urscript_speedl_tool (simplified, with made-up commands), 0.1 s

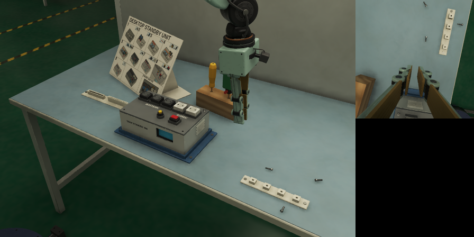R 190 607 905, 9 99 -7, -51 -1 -86, 18. Base. Camera 759, -1 56 83, 100 2 0

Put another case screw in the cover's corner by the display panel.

speedl(in_tool([0.207, 0.047, 0.081, 0.01, -0.16, 0.01]), a=5)
rq_move(229)
set_base([0.000, 0.000, 0.00])
